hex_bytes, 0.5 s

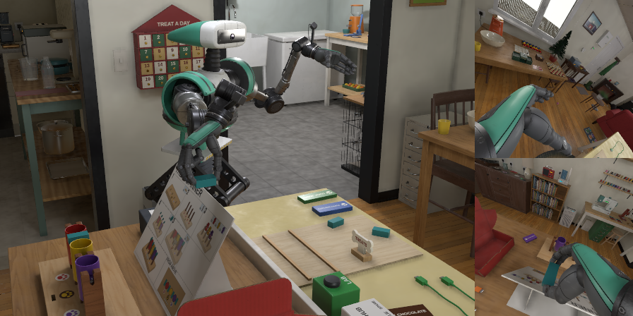R -86 463 1217, 14 94 -32, -92 1 -38, 45, tips 15 17 124, 24 76 125, 6 77 125, -10 43 56, -22 42 51. L 413 369 2205, 24 37 -90, -95 -12 -30, 96, tips 15 12 123, 21 -106 124, 4 -106 125, -13 -107 122, -28 -104 102. Base. Camera 1592, 0 32 95, 100 1 0

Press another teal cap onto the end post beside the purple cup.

800800800800800800B0D8008008008008008008008008008008008008008008008008008008008008000008008008008008008008008008008008008008008008003AE3AF845
